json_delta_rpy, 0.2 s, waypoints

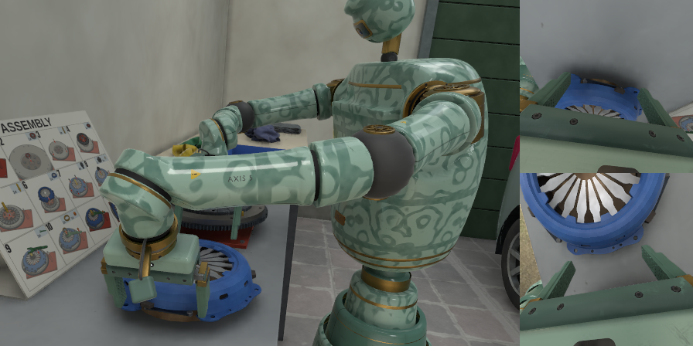R 497 92 63, 11 38 -92, 95 -30 -1, 110. L 584 358 60, -12 -37 -92, 95 -30 -1, 110. Base. Camera 589 902 386, -23 -95 -23, -97 22 9

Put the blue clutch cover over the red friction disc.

{"right": {"position": {"x": 0.5, "y": -0.3, "z": -15.4}}, "left": {"position": {"x": -1.0, "y": -0.5, "z": -14.1}, "rotation": {"roll": -0.3, "pitch": -0.4, "yaw": 0.0}}}
